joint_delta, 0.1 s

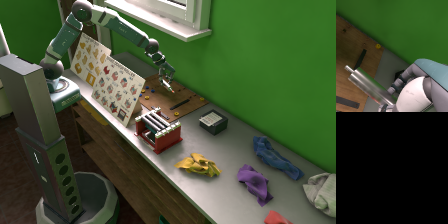R joints 48 29 97 26 -14, 458 -426 1104, -21 1 -98, 80 -58 -17, 12, tips 15 27 124, 16 64 125, 6 45 63. Torso joints 747. Base. Camera -643 -1180 1890, 67 45 -59, 57 -82 2

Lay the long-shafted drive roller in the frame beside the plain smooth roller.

R559579373677367488t501511497i501489497m500500500 B500500500
